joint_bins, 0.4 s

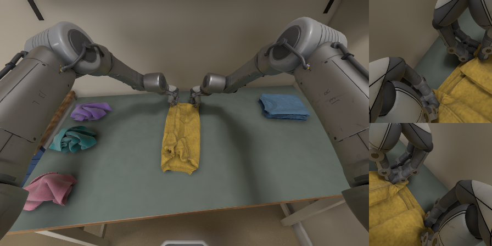R joints 101 26 -146 66 -7 2 158, 797 -59 796, 3 1 -100, 92 38 3, 0, tips 18 45 131, 24 61 134, 6 62 133, -11 62 131. L joints 100 26 -144 62 -15 5 164, 804 62 796, 3 -1 -100, -92 39 -4, 0, tips 19 -53 128, 23 -61 133, 6 -61 132, -12 -62 131. Torso joints 642. Base. Head 0 46. Camera 136 0 1342, 69 0 -72, 0 -100 0

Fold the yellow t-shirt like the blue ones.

128 128 128 128 128 128 128 0 127 125 131 128 129 129 128 128 128 128 126 128 127 128 128 127 128 128 128 0 127 132 131 128 127 129 128 128 129 128 130 128 128 128 128 128 128 128
